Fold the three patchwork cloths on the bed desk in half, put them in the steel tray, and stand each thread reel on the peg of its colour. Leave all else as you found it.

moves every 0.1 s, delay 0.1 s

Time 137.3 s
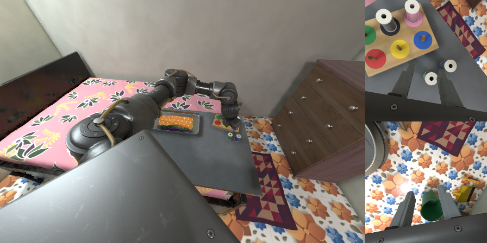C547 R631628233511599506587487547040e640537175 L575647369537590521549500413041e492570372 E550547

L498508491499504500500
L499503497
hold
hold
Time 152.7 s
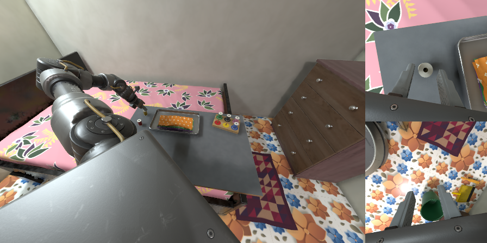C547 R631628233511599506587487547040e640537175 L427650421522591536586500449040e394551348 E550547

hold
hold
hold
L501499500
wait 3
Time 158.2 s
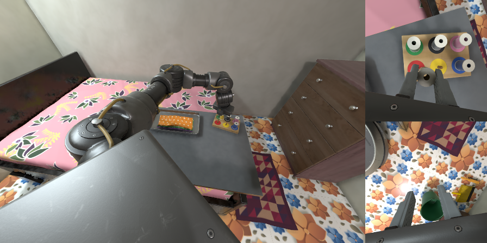C547 R631628233511599506587487547040e640537176 L570640393527591532576500435027e493566372 E550547

L514506497501501500500
L505503499
hold
hold
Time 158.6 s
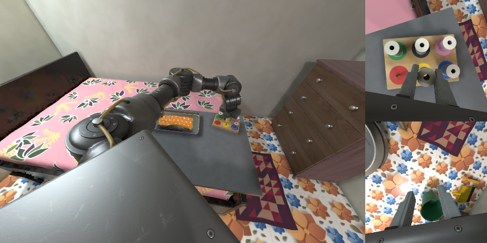C547 R631628233511599506587487547040e640537175 L576643392527591532575501434027e497567370 E550547

hold
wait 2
L499500500
hold
hold
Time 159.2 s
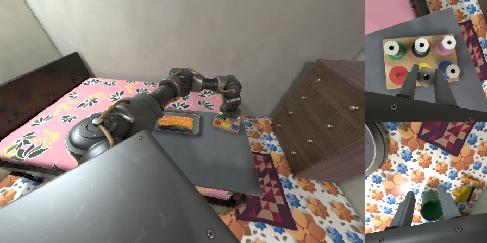C547 R631628233511599506587487547040e640537175 L576643392527591532575501434027e497567370 E550547

hold
L499501499
L499504499
L499510499
L499515500
L500519500e501507498
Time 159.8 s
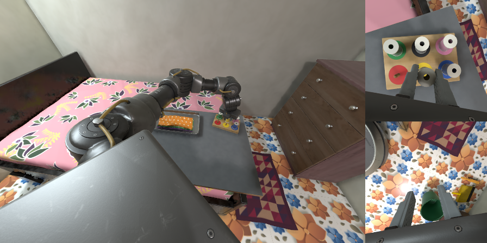C547 R631628233511599506587487547040e640537175 L575646391527591532575501434027e497569370 E550547

L500519500
L500515499
L499511499500500500513
hold
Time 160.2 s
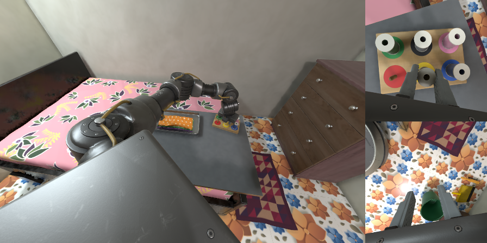C547 R631628233511599506587487547040e640537175 L575653391527591532575501434027e497572369 E550547

hold
hold
L500500500
hold
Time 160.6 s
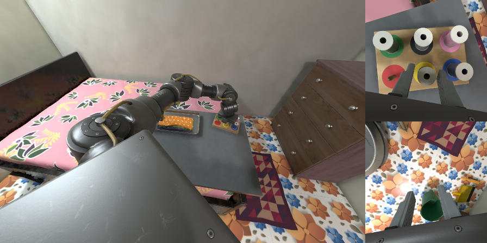C547 R631628233511599506587487547040e640537175 L575654391527591532575501434040e497573369 E550547

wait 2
L500494500
L499487500
L497478500
L492473500
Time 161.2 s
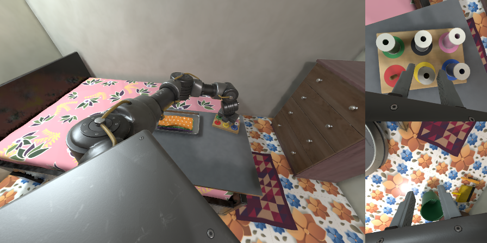C547 R631628233511599506587487547040e640537175 L575649391527591532575501434040e496570370 E550547

L480476501499499500500
L466484502499498500500
L454493502500497500500
L445498502500497500500e450495512
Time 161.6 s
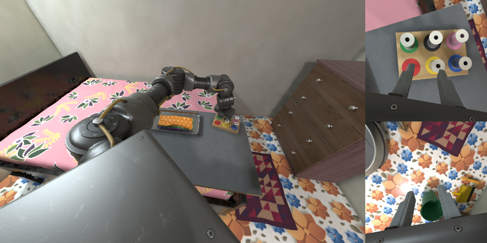C547 R631628233511599506587487547040e640537175 L562641392527591533577500436040e484567374 E550547

L442500502500497500500
L442500502499497500500
L443501501499497500500
L442501501500497501500
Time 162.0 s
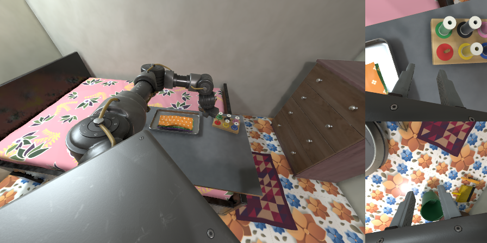C547 R631628233511599506587487547040e640537175 L538641392526591534580500440040e461565377 E550547

L443500502500498501500
L443500502500497500500
L444500502499497500500
L443500501499497500500
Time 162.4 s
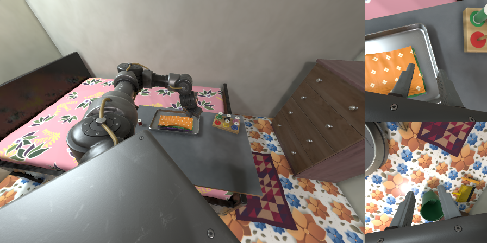C547 R631628233511599506587487547040e640537175 L514642392524591535582500443040e438563374 E550547

L444500502500497500500
L442500502500497500500
L442500502500497500500
L442500501
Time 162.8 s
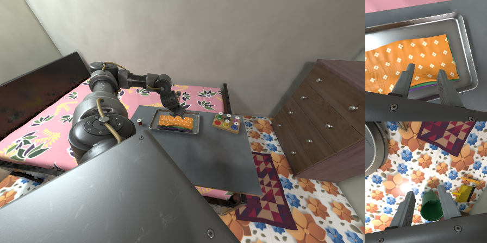C547 R631628233511599506587487547040e640537175 L490642393523591536585500447040e416559365 E550547

L443500501500498500500
L444500502500497500500
L443500502500497500500e460484467
L442500502500497500500e463486465
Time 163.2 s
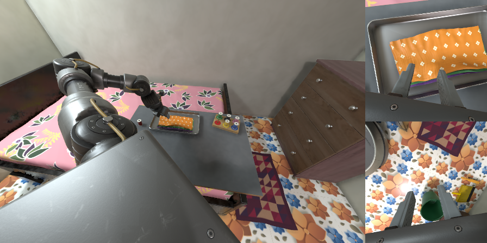C547 R631628233511599506587487547040e640537175 L466641393521591536586500450040e398551351 E550547

L443500502500497500500
L443500502500497500500
L443502501499497500500
L445505501500497500500
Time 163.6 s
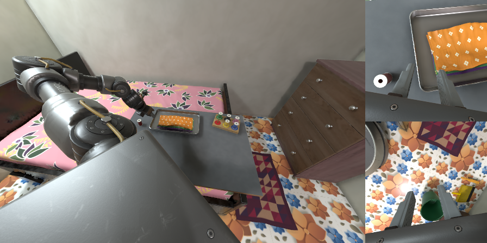C547 R631628233511599506587487547040e640537175 L441642394520591537589500454040e386545337 E550547

L453512502500497500500e487495480
L460518502e492502488
L472518501500498500500
L485513500
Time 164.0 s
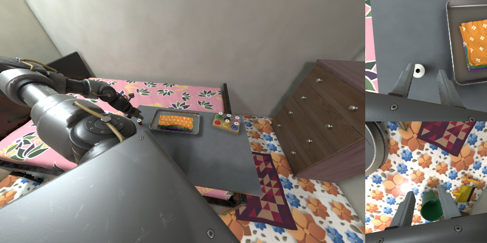C547 R631628233511599506587487547040e640537175 L424649394519591538590499457040e382544331 E550547

L493507500
hold
hold
hold
L502504502
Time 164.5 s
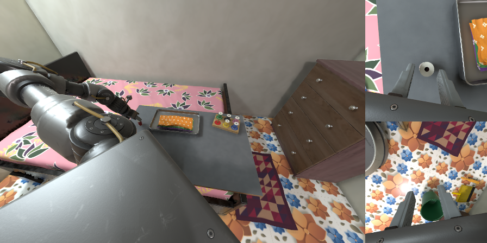C547 R631628233511599506587487547040e640537175 L423650394518591538590500457040e382544331 E550547

L503509503
L504515504
L504519504
L503517503
